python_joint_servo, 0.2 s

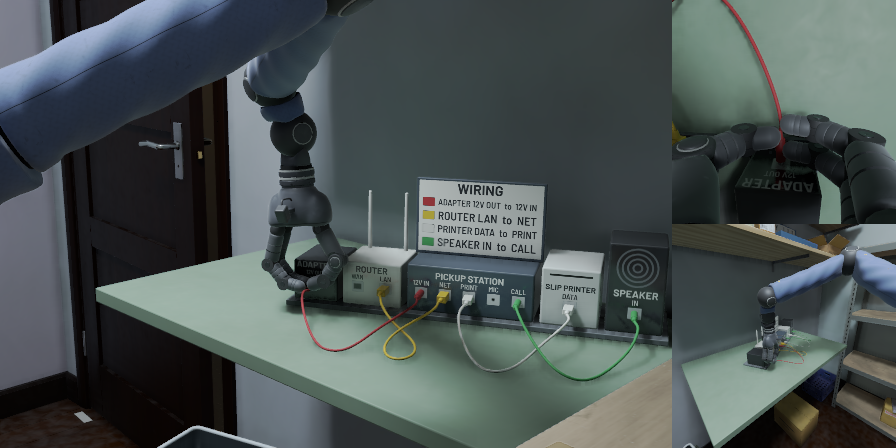R joints 120 22 -120 108 -70 19 50, 729 -85 42, 2 -10 -100, -51 85 -9, 0, tips 0 -15 159, 15 5 161, -15 10 160. Torso joints 543. Base. Camera -67 -1240 474, 58 78 -22, 80 -60 0
arm.servo_j([2.098, 0.379, -2.094, 1.877, -1.230, 0.338, 0.879])
arm.gripper.move(0.000)
arm.move_thumb(0.000, -0.015, 0.159)
arm.move_index(0.015, 0.005, 0.161)
arm.move_middle(-0.015, 0.010, 0.160)
torso.move(0.543)
base.move(0.000, 0.000, 0.000)

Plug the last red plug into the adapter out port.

arm.servo_j([2.093, 0.370, -2.092, 1.855, -1.225, 0.338, 0.862])
arm.move_thumb(0.000, -0.010, 0.157)
arm.move_index(0.015, 0.003, 0.159)
arm.move_middle(-0.015, 0.006, 0.158)
base.move(0.000, 0.000, 0.001)
